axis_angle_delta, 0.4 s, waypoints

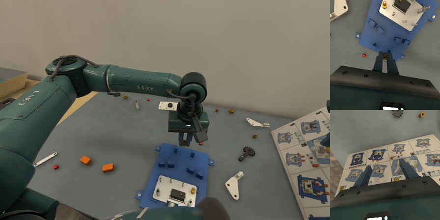R 427 -351 168, -1 0 -100, 100 0 -1, 77. L 395 43 112, 0 0 -100, -24 97 0, 13. Base. Head 17 40. Camera 110 25 487, 73 22 -64, 29 -96 0

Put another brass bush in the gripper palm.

right position: 0.0 0.0 0.1; rotation: 0.00 -1.00 0.00 0.1
left position: -9.5 -2.2 -2.2; rotation: 0.00 0.50 0.87 1.0; gripper: 0.0
base: 0.0 0.0 0.0
head: -0.2 0.0
